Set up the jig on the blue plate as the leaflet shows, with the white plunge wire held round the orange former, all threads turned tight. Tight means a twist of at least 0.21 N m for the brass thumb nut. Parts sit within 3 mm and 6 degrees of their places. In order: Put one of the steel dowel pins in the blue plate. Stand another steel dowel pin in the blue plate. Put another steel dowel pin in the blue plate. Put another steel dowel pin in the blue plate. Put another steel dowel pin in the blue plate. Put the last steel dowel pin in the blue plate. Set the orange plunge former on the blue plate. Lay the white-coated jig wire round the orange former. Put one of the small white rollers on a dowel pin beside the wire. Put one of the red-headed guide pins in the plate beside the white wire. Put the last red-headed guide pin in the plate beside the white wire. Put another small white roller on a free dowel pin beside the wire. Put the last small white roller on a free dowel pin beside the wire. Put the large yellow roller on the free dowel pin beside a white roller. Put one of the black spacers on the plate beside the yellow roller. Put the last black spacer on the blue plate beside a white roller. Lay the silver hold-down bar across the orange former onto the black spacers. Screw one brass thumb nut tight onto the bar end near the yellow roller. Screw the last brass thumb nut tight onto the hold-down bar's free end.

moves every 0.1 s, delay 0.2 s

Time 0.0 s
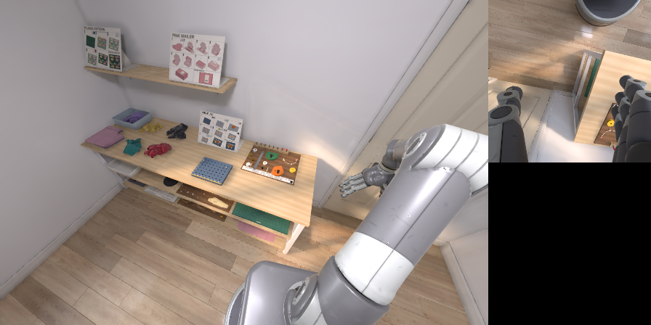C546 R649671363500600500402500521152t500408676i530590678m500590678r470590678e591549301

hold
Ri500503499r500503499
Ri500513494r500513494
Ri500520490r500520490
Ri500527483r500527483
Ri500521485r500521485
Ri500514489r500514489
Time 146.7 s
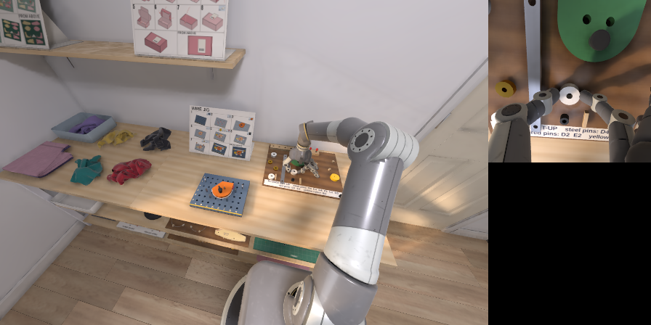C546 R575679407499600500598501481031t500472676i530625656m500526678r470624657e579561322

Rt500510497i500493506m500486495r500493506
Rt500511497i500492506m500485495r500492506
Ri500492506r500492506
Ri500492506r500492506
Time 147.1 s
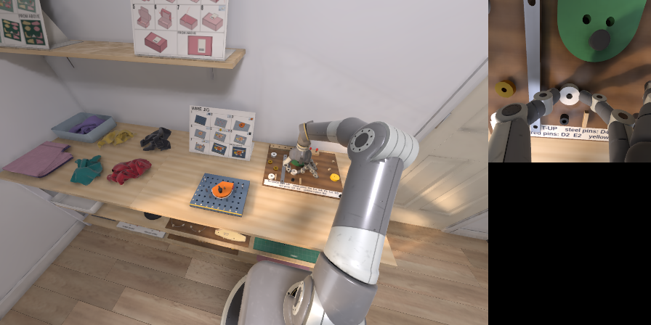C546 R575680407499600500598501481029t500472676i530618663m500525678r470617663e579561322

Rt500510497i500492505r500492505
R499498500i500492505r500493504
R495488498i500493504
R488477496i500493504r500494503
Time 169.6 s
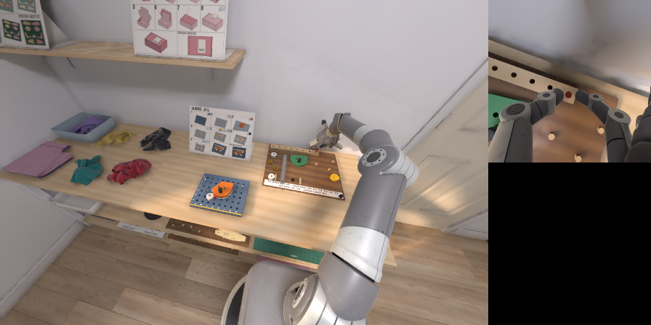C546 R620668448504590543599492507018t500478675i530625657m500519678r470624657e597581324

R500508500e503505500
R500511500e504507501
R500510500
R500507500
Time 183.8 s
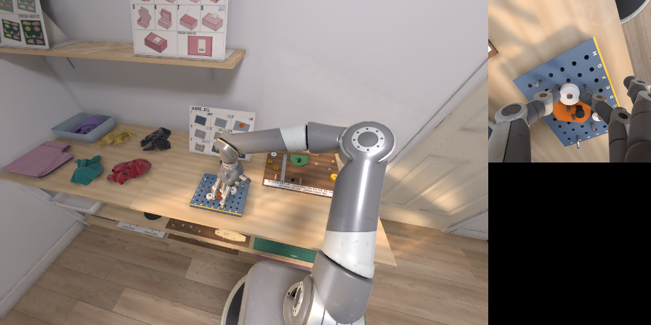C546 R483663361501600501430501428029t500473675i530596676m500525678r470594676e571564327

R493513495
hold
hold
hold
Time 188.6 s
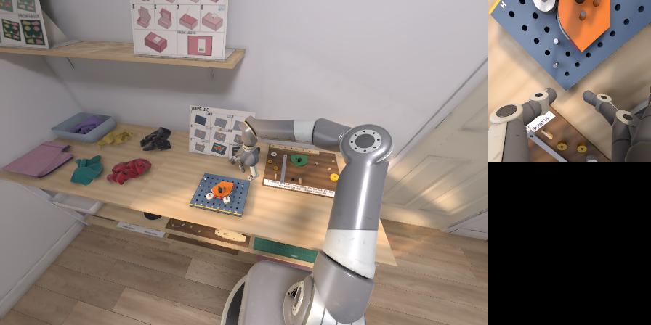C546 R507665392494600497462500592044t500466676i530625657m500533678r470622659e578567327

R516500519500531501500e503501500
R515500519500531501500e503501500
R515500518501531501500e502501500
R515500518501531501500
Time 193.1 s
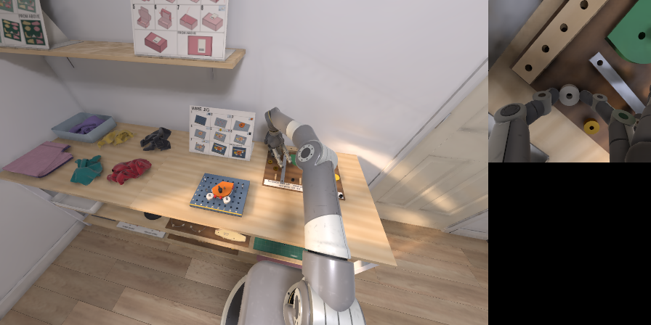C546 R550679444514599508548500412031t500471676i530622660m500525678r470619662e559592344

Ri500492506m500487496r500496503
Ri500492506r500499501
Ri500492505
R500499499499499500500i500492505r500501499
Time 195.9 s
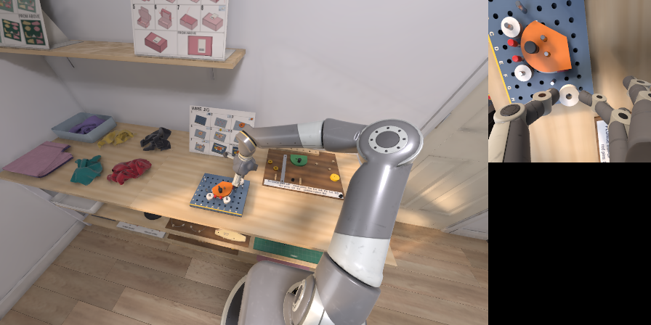C546 R493663375486599506532499595030t500471675i530595676m500525677r470599675e579559319

R495514494500493500500
hold
hold
hold
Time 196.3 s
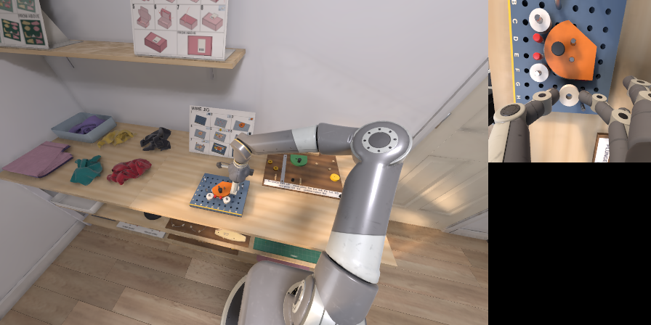C546 R490668371485599503519499598030t500471675i530595676m500525677r470599675e579561322

R500501501498501501500
R499503501497500501500
R499504501
R499504500
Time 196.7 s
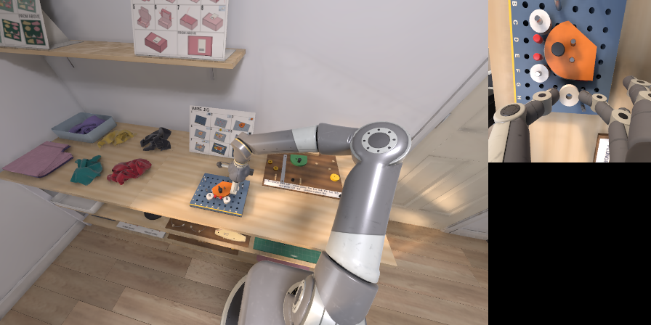C546 R490669371484599501519502598030t500471675i530595676m500525677r470599675e579563323

R500506500
R501508500
R501508500
R500508500
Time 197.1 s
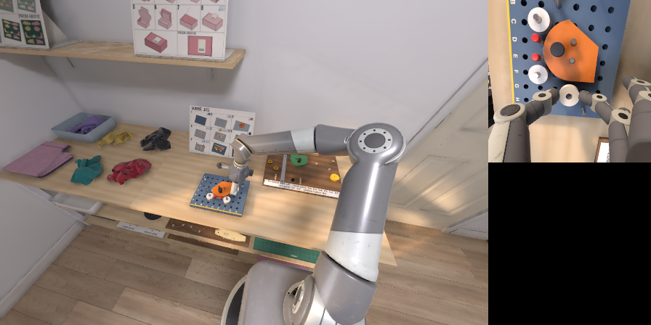C546 R490672371484599501519502598030t500471675i530595676m500525677r470599675e579564324

R500508500
R500507500
R500504499
hold
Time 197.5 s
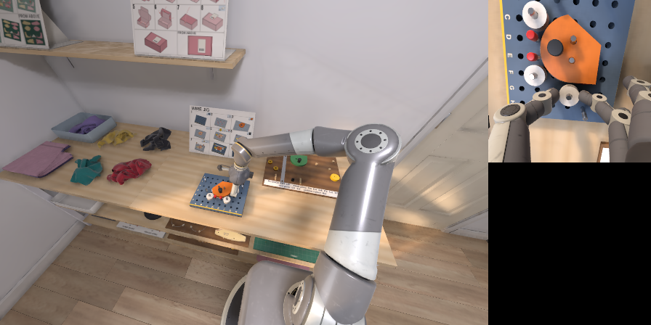C546 R490675371484599501519502598030t500471675i530595676m500525677r470599675e578565325

R500500500
hold
Rt500508498m500490498r500499500
Rt500503499m500497499
Rt500499500m500501500r500501500
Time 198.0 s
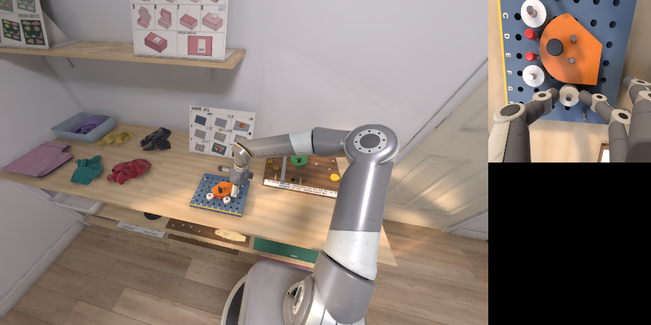C546 R490675371484599501519502598031t500471675i530595676m500525678r470598675e578565325

Rt500497500m500501499r500501500
Rt500497500m500502499
Rm500501500
Ri500502499m500502500r500501499
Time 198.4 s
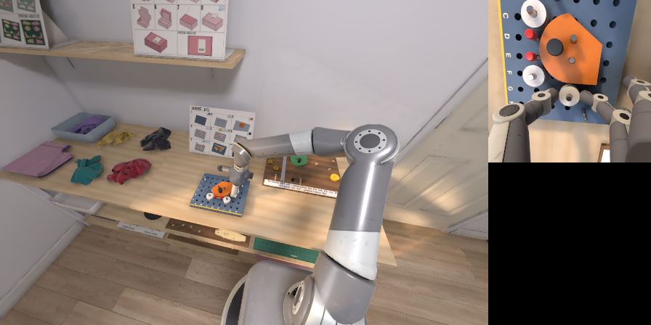C546 R490675371484599501519502598035t500469675i530595676m500527677r470600675e578565325

Ri500515492r500513492
R500498500i500517491m500502500r500519488
R501485500i500516490r500519487e503495495
R505473501t500495501i500515489m500506501e506490489
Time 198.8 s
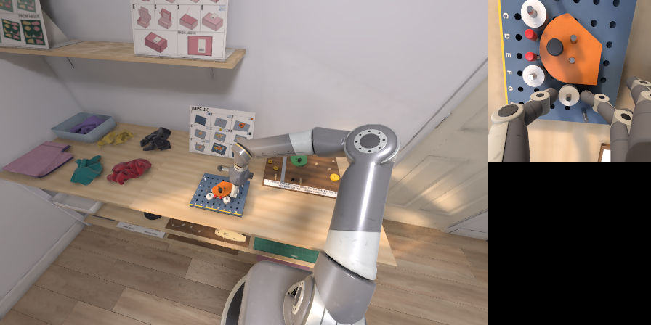C546 R490675371484599501519502598038t500468676i530607670m500529677r470611668e578565325

R520473503500501499500t500492501i500513490m500509501r500507494e512488484
R535480506500502499500t500493500r500504496e519489481
R545489509499503499500i500505496m500504500r500503497e523493481
R551497509499503498500r500504496e524497482
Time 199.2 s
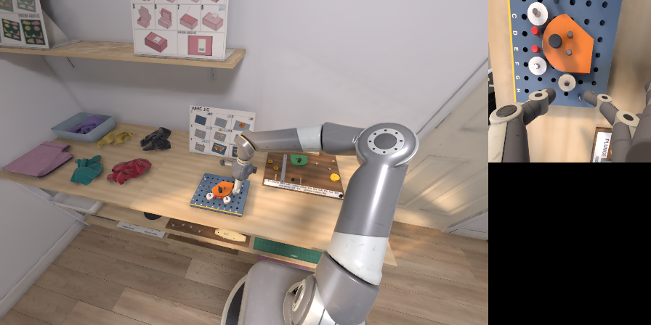C546 R498664373485599502520502598051t500462676i530622659m500537678r470622660e584560318

R553500510500502498500r500503497e523498482
R553501510500502498500t500499500r500505496e522499482
R553502510499503498500r500503497e519500484
R554502510499503498500r500504496e518500484
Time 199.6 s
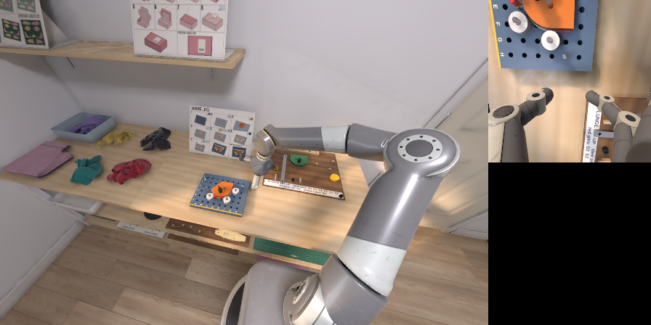C546 R521664377487599502524501597054t500460676i530625657m500538678r470621660e595559310

R554501510500503498500r500502498e517501485
R554502510500503497500r500501499e515502486
R553502510499502497500e513503488
R553501510499502498500e513503489
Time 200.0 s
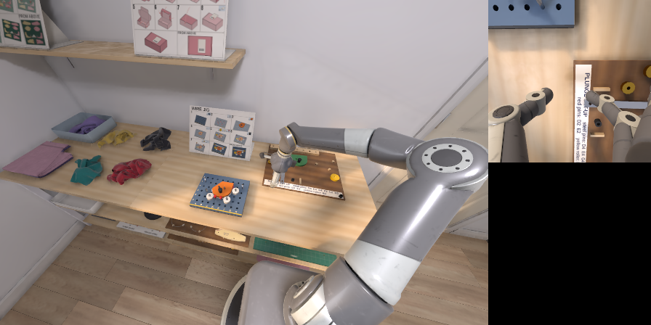C546 R545664381490599502529501596054t500460676i530625657m500538678r470625657e602560303

R553502510500503498500e512503490
R553502510500503498500e511504492
R554502510500503497500e510506494
R554501510500503497500e509507495
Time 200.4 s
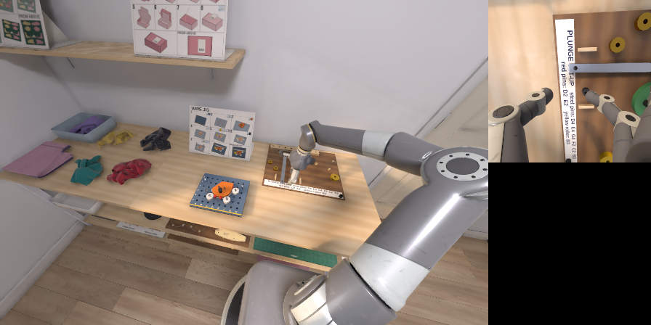C546 R569665386492600501532502595055t500460676i530625657m500538678r470624657e608562299

R553501510500503498500e508508497
R553501510499502498500e507508499
R553502510499502498500e507510502
R553502510500503498500e507511503
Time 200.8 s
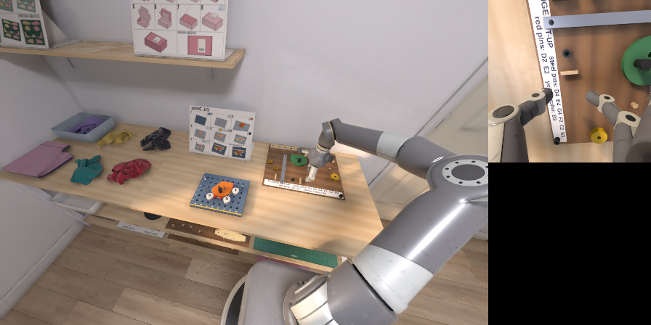C546 R593666390495600500536501593055t500460676i530625657m500538678r470624657e612566297

R553502510500503497500e506512504
R553502510500503497500e505513506
R550505509500502498500e505515508
R544509508500502498500e504516509
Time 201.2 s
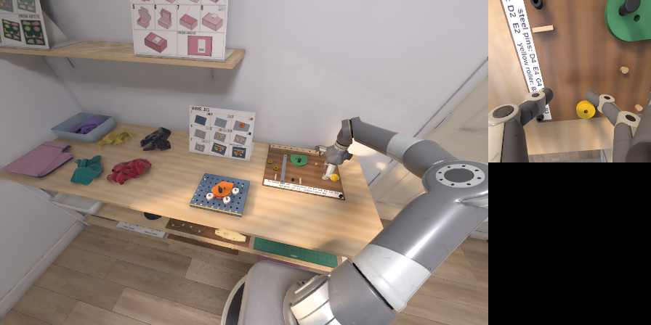C546 R620667395498600500540501591055t500460676i530625657m500538678r470624657e615572299

R531517506e504517509
R517521504500501498500e504515506
R507514502
R502505500
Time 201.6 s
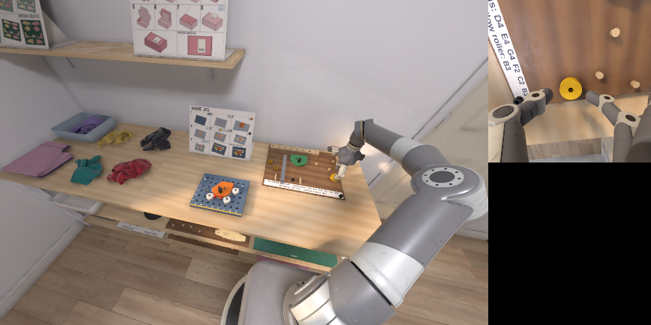C546 R632674397499600499542501591055t500460676i530625657m500538678r470624657e617579303

hold
hold
R499503500
R498507499
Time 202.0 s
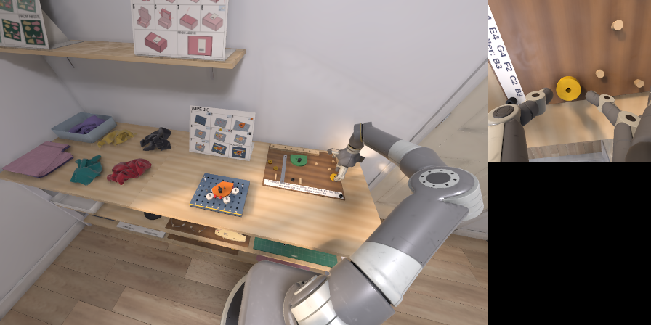C546 R632675397500600500542500591055t500460676i530625657m500538678r470624657e618580303

R499510499
R500510499
R500507500
R500504500
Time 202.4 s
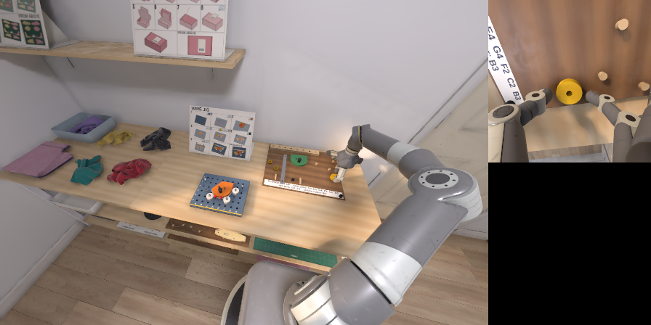C546 R632679397500600500542500591055t500460676i530625657m500538678r470624657e618581303

hold
hold
Rt500504500m500496500
Rt500505500m500495500
Rt500505500m500495500
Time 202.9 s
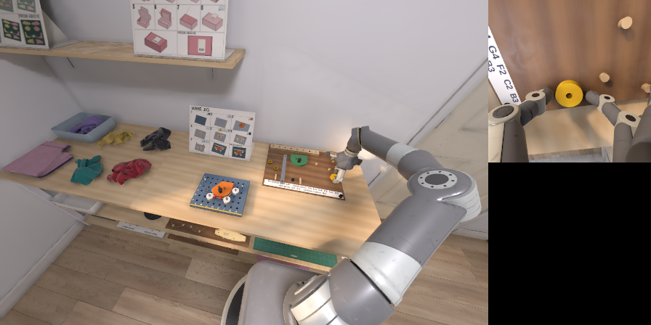C546 R632679397500600500542500591052t500461676i530625657m500536678r470624657e618582304

Rt500505500m500495500
Rt500505500m500495500
Rt500501500m500499500
Rt500503499i500498502m500493498r500498502
Rt500507498i500493506m500488497r500493506
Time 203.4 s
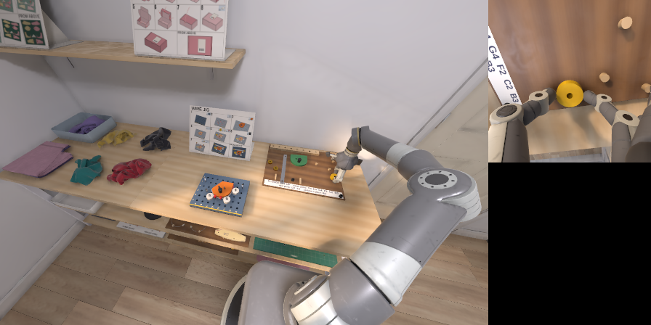C546 R632679397500600500542500591044t500466676i530625657m500533678r470624657e618582303

Rt500509498m500485496r500493506
Ri500492506r500492506
Rt500510497i500492506m500485496r500492506
Ri500492506r500492506
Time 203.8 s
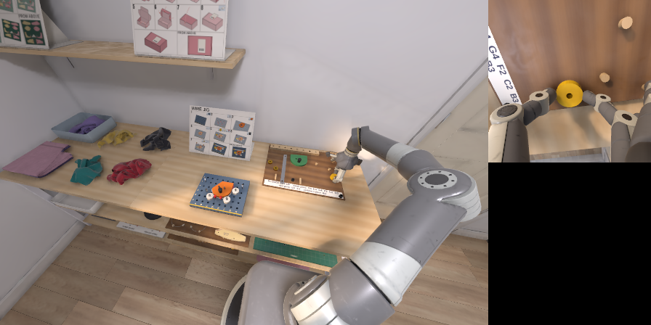C546 R632680397500600500542500591042t500466676i530617663m500531678r470617663e618582304

R498498500i500492505r500492505
R493488499t500510498i500492505r500492505
R485477498i500492505r500492505
R470479496i500492505r500492505e494482493
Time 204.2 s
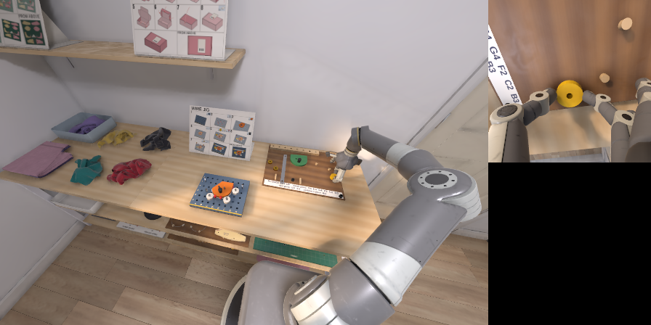C546 R631678397500600500542500591041t500467675i530607670m500531678r470607670e618580303

R457487494i500493504r500493504e494483493
R450493493e492482495
R447494492e491483498
R447496492e490486500
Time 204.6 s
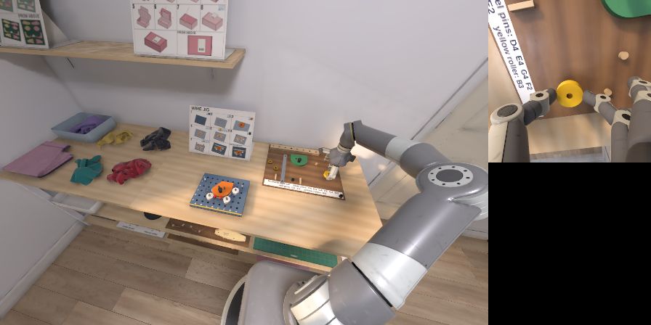C546 R613671394500600500542500591041t500466676i530599675m500531678r470599675e615572300

R447497493e489488502
R447496493e488489503
R446496493e488490505
R447496493
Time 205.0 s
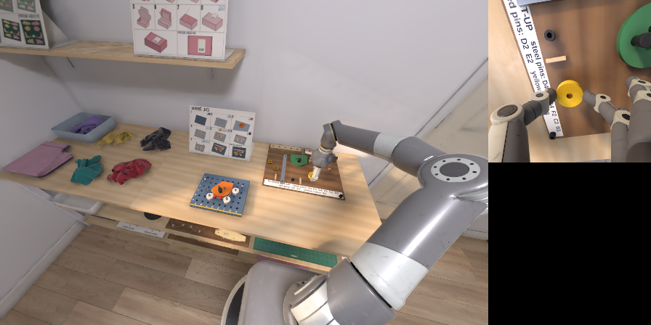C546 R590669391501600500542500591041t500466676i530599675m500531678r470598675e610565301

R447496493
R448496492
R448496492500500501500e486495510
R447496493e486497511
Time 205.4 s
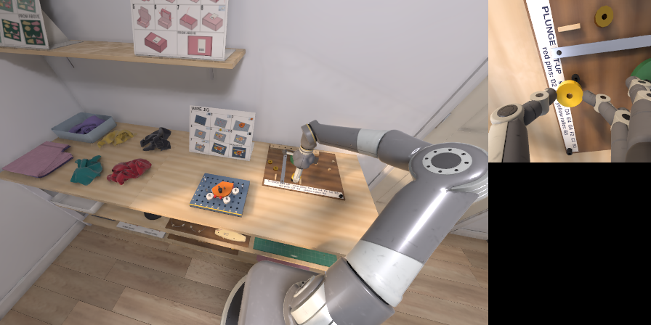C546 R563667387501600500542500591041t500466676i530599675m500531678r470598675e602561304

R447496493e483497513
R447496492e481497514
R448496493e479497514
R448497493e478498515
